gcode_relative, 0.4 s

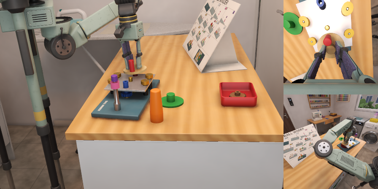R 481 -297 101, 5 -5 -100, -74 67 -7, 26. Base. Camera 253 -1428 473, 20 90 -40, 97 -24 -6

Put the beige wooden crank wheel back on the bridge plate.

G91 G1 X0.2 Y-0.1 Z-4.5 A2.4 B2.6 C0.0 S18.7
